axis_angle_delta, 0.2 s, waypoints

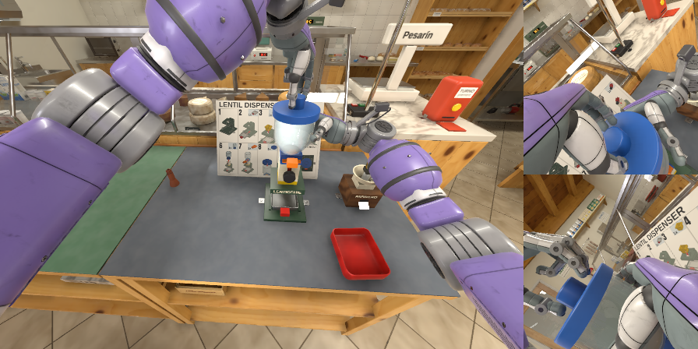R 589 -81 299, -47 88 8, 88 47 0, 96, tips 15 -24 117, 21 119 115, 4 113 121, -13 113 118. L 591 -81 367, 0 0 -100, -89 45 0, 46, tips 15 -16 125, 24 -78 126, 7 -77 126, -10 -40 66. Base. Head 0 41. Camera 178 0 498, 75 0 -66, 0 -100 0

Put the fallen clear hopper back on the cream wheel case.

right position: 0.0 0.0 0.0; thumb: 0.0 -0.2 -0.2; index: 0.0 0.1 0.0; middle: 0.1 0.6 -0.4; ring: 0.0 0.6 -0.4
left gripper: 4.7; thumb: 0.0 0.0 0.0; index: 0.0 0.0 0.0; middle: 0.0 0.0 0.0; ring: 0.0 0.0 0.0
